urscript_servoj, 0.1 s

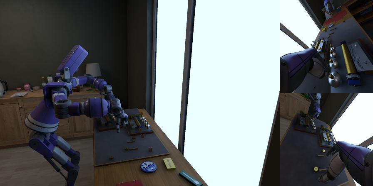R joints 116 82 -88 83 122 -71 -62, 471 -430 206, 0 0 -100, 54 84 0, 47, tips 15 4 124, 15 89 126, 7 43 74, -10 40 66. L joints 117 59 -104 112 91 -40 -11, 480 141 127, 0 0 -100, -49 87 0, 0, tips 14 -41 124, 24 -47 125, 6 -49 125, -10 -41 61. Torso joints 417. Base. Camera 317 -1503 748, 25 93 -27, 97 -26 0
servoj([2.0181, 1.4380, -1.5354, 1.4431, 2.1251, -1.2400, -1.0896]) # right
rq_move(129) # right
set_thumb([0.015, 0.004, 0.124]) # right
set_index([0.015, 0.089, 0.126]) # right
set_middle([0.007, 0.043, 0.074]) # right
set_ring([-0.010, 0.040, 0.066]) # right
servoj([2.0382, 1.0349, -1.8159, 1.9544, 1.5855, -0.7000, -0.1874]) # left
rq_move(255) # left
set_thumb([0.014, -0.041, 0.124]) # left
set_index([0.024, -0.047, 0.125]) # left
set_middle([0.006, -0.049, 0.125]) # left
set_ring([-0.010, -0.041, 0.061]) # left
set_torso([0.417])
set_base([0.000, 0.000, 0.0000])

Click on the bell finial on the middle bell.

servoj([2.0212, 1.4379, -1.5335, 1.4431, 2.1241, -1.2429, -1.0876]) # right
rq_move(130) # right
set_thumb([0.015, 0.005, 0.124]) # right
set_index([0.015, 0.090, 0.126]) # right
servoj([2.0768, 0.9531, -1.8387, 1.9586, 1.5326, -0.6923, -0.0662]) # left
set_thumb([0.016, -0.048, 0.122]) # left
set_index([0.023, -0.047, 0.124]) # left
set_middle([0.006, -0.047, 0.124]) # left
set_torso([0.416])
set_base([0.000, 0.000, 0.0004])
